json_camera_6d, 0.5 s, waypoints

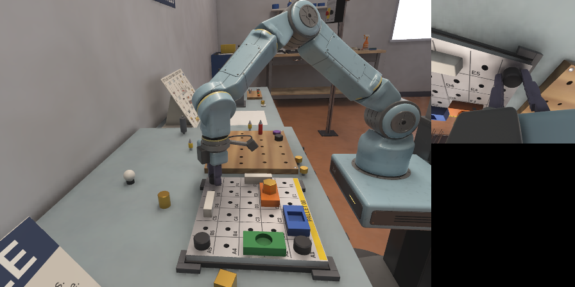R 3 91 659, 4 92 39, -41 -34 85, 28. Base. Camera 359, -5 -92 -38
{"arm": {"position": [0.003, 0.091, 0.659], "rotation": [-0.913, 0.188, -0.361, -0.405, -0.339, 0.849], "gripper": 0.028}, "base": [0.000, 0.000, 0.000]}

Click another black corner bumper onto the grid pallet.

{"arm": {"position": [0.003, 0.091, 0.659], "rotation": [-0.913, 0.196, -0.358, -0.405, -0.332, 0.852], "gripper": 0.043}, "base": [0.000, 0.000, 0.000]}
